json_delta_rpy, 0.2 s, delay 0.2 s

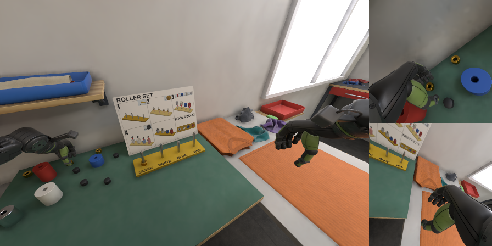R 379 -299 231, -1 0 -100, 100 9 -1, 49, tips 14 15 124, 21 79 125, 4 79 125, -13 80 122, -28 81 110. L 526 525 46, 0 0 -100, -89 -45 0, 41, tips 15 -19 124, 21 -75 126, 4 -75 126, -12 -75 122, -28 -77 110. Base. Head 0 32. Camera 111 0 497, 85 0 -52, 0 -100 0

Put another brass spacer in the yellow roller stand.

{"right": {"grip": 0.52}, "left": {"position": {"x": 1.0, "y": 6.9, "z": -1.6}}}
